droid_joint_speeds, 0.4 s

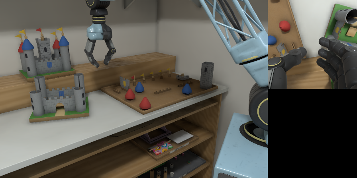R joints -3 28 -16 83 7 67 -65, 781 -108 219, 6 -3 -100, 63 78 1, 28, tips 0 -27 176, 30 24 178, 0 25 178, -30 23 178. Torso joints 395. Camera 115 728 455, 47 -81 -34, -87 -50 -2

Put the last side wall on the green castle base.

[0.37, 0.02, 0.00, 0.02, 0.07, -0.14, -0.75, 0.81, 0.000, 0.000, 0.000, 0.000, 0.000, 0.000, 0.000, 0.000, 0.000, 0.000, 0.000, 0.000, -0.001]
